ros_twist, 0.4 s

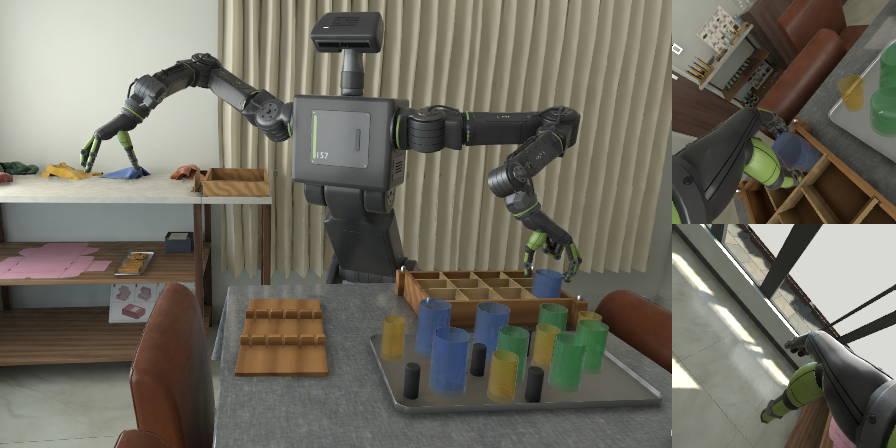R 354 -524 1008, 0 0 -100, 78 -63 0, 96, tips 15 -12 123, 21 106 124, 4 106 125, -13 107 122, -28 104 102. L 228 546 856, 1 0 -100, 18 -98 0, 63, tips 15 -7 124, 24 -85 125, 6 -84 125, -10 -42 56, -22 -42 51. Base. Camera 1437 520 1219, -91 -35 -24, -37 93 4

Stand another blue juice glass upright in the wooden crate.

right_twist: {linear: {x: -0.001, y: -0.001, z: 0.000}, angular: {x: 0.00, y: 0.00, z: 0.00}}
right_gripper: {position: 0.096}
right_thumb: {thumb_x: 0.000, thumb_y: 0.000, thumb_z: 0.000}
right_index: {index_x: 0.000, index_y: 0.000, index_z: 0.000}
right_middle: {middle_x: 0.000, middle_y: 0.000, middle_z: 0.000}
right_ring: {ring_x: 0.000, ring_y: 0.000, ring_z: 0.000}
right_little: {little_x: 0.000, little_y: 0.000, little_z: 0.000}
left_twist: {linear: {x: 0.102, y: -0.037, z: 0.064}, angular: {x: 0.00, y: -0.01, z: -0.19}}
left_gripper: {position: 0.071}
left_thumb: {thumb_x: 0.000, thumb_y: -0.003, thumb_z: 0.000}
left_index: {index_x: 0.000, index_y: 0.000, index_z: 0.000}
left_middle: {middle_x: 0.000, middle_y: 0.000, middle_z: 0.000}
left_ring: {ring_x: 0.000, ring_y: 0.004, ring_z: 0.010}
left_little: {little_x: -0.001, little_y: 0.000, little_z: 0.011}
cmd_vel: {linear: {x: 0.000, y: 0.000}, angular: {z: 0.000}}
